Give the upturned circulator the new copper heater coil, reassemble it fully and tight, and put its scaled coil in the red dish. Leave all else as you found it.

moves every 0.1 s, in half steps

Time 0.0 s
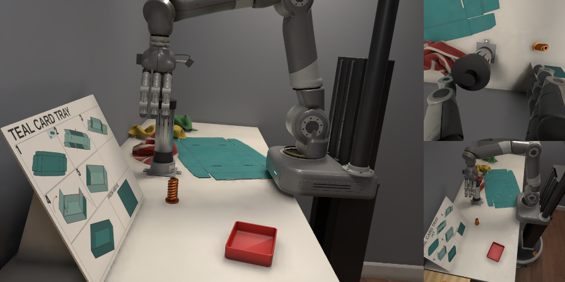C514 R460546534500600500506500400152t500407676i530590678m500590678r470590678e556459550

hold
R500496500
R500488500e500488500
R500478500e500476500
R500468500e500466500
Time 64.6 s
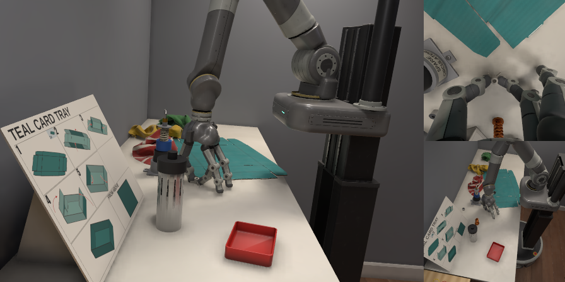C514 R494596523500600500587500452012t500481676i530595676m500516678r470595676e520432534

R500504500500502500500t500496500m500504500
R500500500t500494500i500505497m500506500r500505498
R501488502t500493500i500516491m500507500r500515492
R501470502t500495500i500517491m500505500r500517491
R498444501t500498500i500521487m500502500r500516490
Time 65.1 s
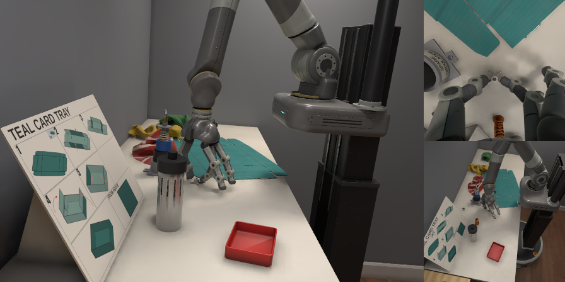C514 R494594523500600500587500451024t500475675i530604671m500523678r470604672e522429535

R495422503i500515489r500515489
R490408507i500511491r500512490
R488402511i500506495r500509493
R484402513
R481402512
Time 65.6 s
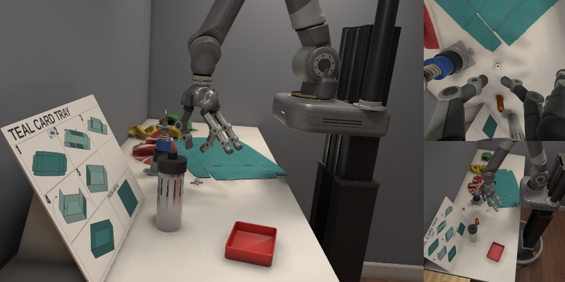C514 R492568525499600500587501451027t500474675i530624657m500524678r470625657e543416545

R478402513
R475404517
R465414524
R452426533i500500499
R439448544
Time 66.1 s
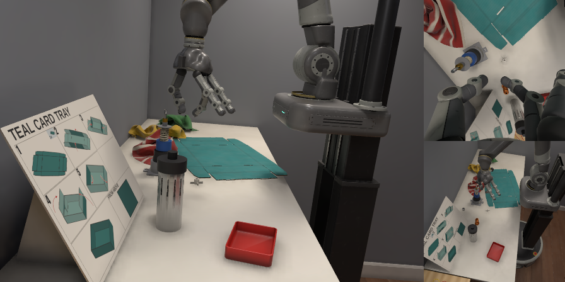C514 R483543531499600500587501451027t500474675i530624658m500524678r470624657e558411549

R429470551501498497500i500501499
R429494551
R438516545500500500500
R459540530
R479554517
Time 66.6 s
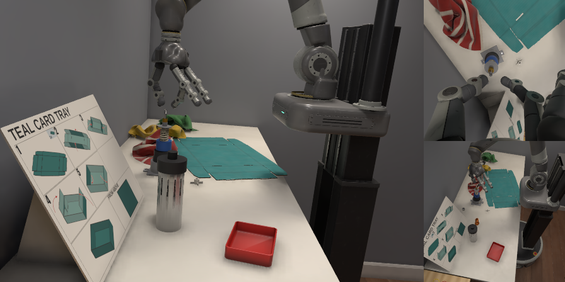C514 R467542543501600500588499452027t500474675i530625656m500524678r470624657e545415552

R492558506e463516494
R498552501
R502534499
R500518500t500503500m500496500
R500506500t500504500
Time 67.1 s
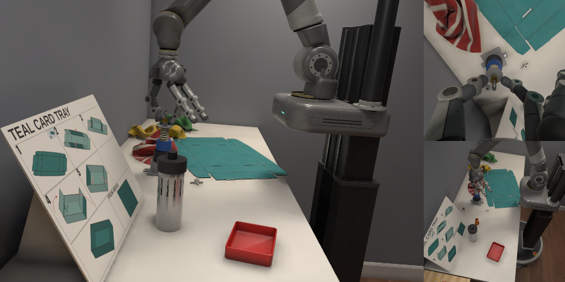C514 R465555544500600500587500452026t500474675i530625657m500523678r470624657e537418551

Rm500495500
Rt500504500m500495500
Rt500504500m500495500
R500500500500502500500t500504500m500495500
Rt500504500m500495500
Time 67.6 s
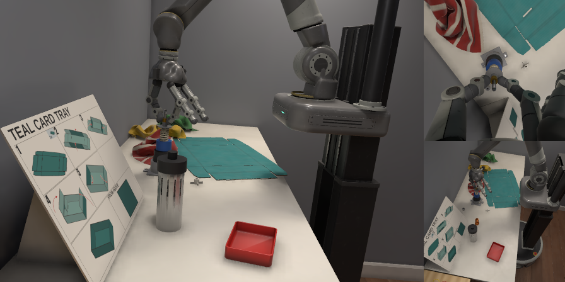C514 R465555544500600500587500451013t500480675i530625657m500517678r470624657e537418551

Rt500499500m500499499
Rt500503499i500497502m500494497r500499501
Rt500506497i500493506m500488495r500495504
Rt500509496i500493506m500486494r500491508
R500498500i500492506m500487495
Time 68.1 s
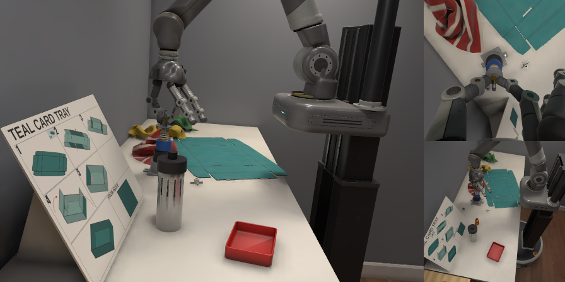C514 R465555544500600500587500451010t500481675i530620661m500514677r470620661e537418551

R500484500i500492506r500492506
R500466500i500492506r500492506
R502440499t500508498i500492505r500492506
R507422496i500492505r500492505
R521432485i500492505r500496502
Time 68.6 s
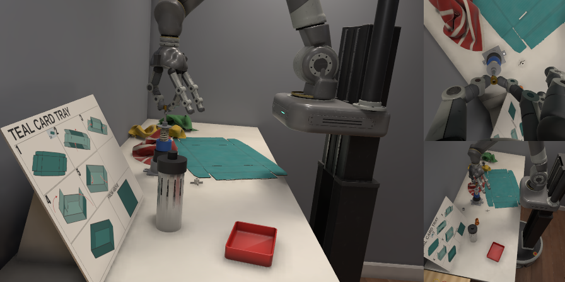C514 R466545544500600500587500451010t500481675i530609669m500514677r470610669e545415551

R539458471t500508497i500492505r500499500
R559492457i500492504r500497502
R571520449i500494503r500494503
R571546449i500495502
R561564456499498498500i500496502r500497501
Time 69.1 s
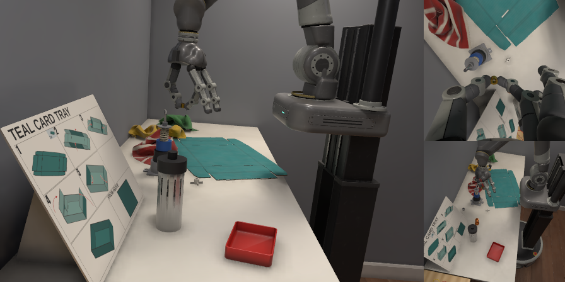C514 R480541533500600500587500451010t500482675i530598675m500515677r470602673e557411549

R546580468r500496501
R535592476r500496502
R524598481r500495502
R520602486
R519598488
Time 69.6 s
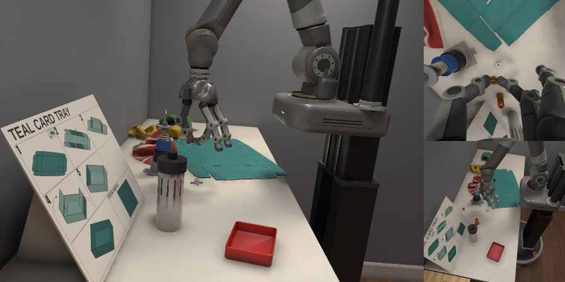C514 R491569525501600500587499451010t500482675i530595676m500515677r470595676e541417545

R515590490
R512566492
R506540495
R504518498
hold
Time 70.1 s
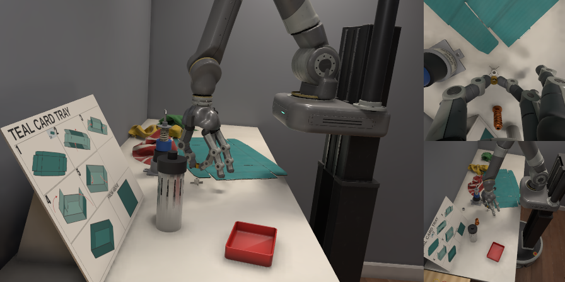C514 R494585523501600500587499452010t500482675i530595677m500515677r470594676e528424540

R498500501
hold
hold
hold
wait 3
R502510499
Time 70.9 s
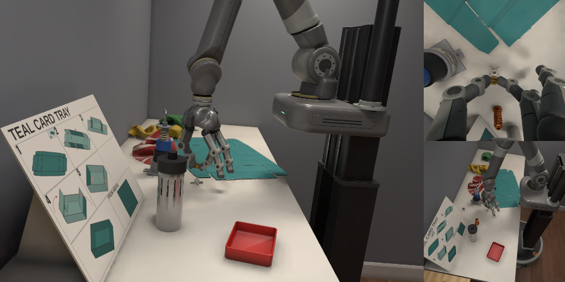C514 R494585523501600500588499452010t500482675i530595677m500515677r470594676e528424540

R502522499
R502534499
R499538498501500502500
R500528500
R502514499
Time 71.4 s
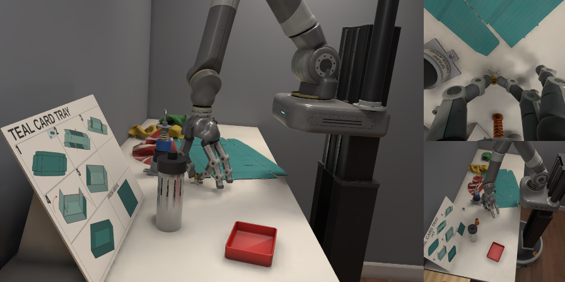C514 R494593523500600500587500452010t500482675i530595677m500515677r470594676e522429536

hold
R501502502
hold
hold
Rt500506498m500490497
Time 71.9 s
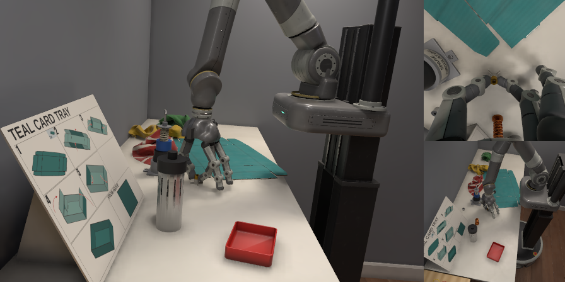C514 R494593523500600500588500452010t500482675i530595677m500515677r470594676e521430536

Rt500502499m500497499
Rt500499500m500501500
Rt500498500m500502500
R500500500500502500500t500497500m500503500
R500498500t500496500m500504500
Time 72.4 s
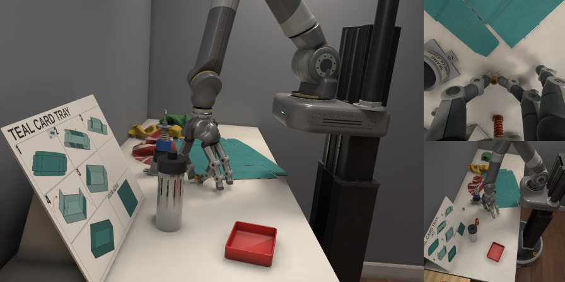C514 R494593523500600500587500451014t500480675i530595677m500517678r470594676e521430536

R500486500t500494500i500515492m500506500r500514493
R500470500t500496500i500517491r500520489
R498444501i500517490r500522487e547462519
R495420503i500516489r500516489e566452525
R490408507i500513490r500511491e577450533
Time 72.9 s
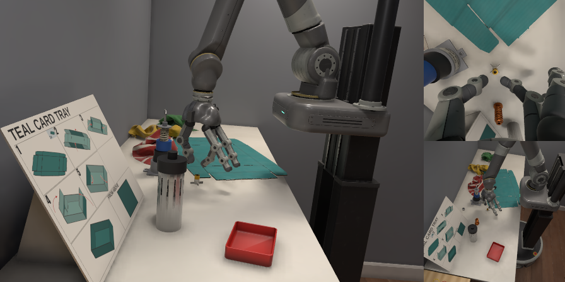C514 R494579523499600500587501451025t500475675i530617664m500523678r470619662e532422540

R488404511t500499500i500511491r500507494e580456534
R482402513t500502500i500504496m500496499r500503497e579464528
R479402515t500501500i500504497m500499500r500503498
R475404517t500502500i500502498m500496499r500500499
R468408521t500500501i500503497m500501501r500501499
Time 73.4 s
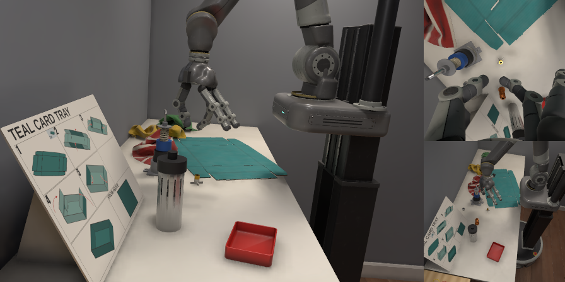C514 R488552528499600500587501451022t500476675i530623659m500521677r470623658e553412547

R457420531t500502500i500501499m500496499r500500501
R446436539t500500501i500502499m500502501r500501499
R435458548
R428478552502498499500t500499500
R433504549
